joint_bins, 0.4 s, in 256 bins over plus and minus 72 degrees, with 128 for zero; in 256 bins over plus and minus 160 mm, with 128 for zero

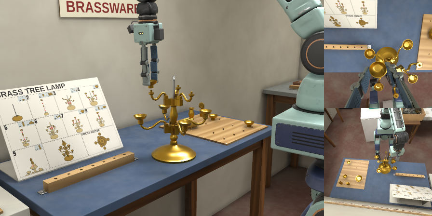R joints 3 33 14 82 -9 68 2, 576 56 284, -2 -2 -100, 19 -98 2, 44. Torso joints 402. Base. Camera -206 958 460, 61 -76 -23, -78 -63 -1

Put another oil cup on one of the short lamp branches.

128 129 128 129 128 127 129 63 128 128 128 128
